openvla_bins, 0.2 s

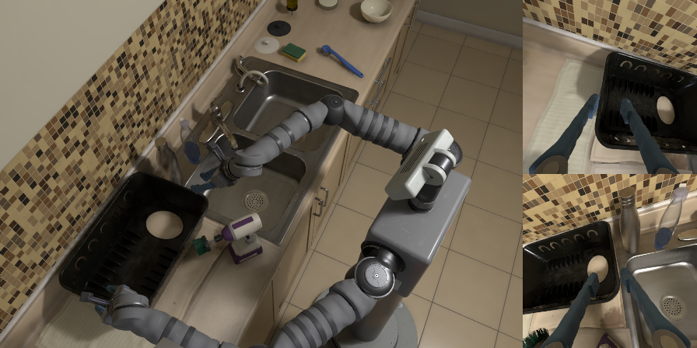R -199 29 1551, -65 25 72, 43 -67 61, 44. L -439 359 1341, -51 11 86, 42 -83 35, 44. Camera 1526, -4 -55 -83

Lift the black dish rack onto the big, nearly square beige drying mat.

done
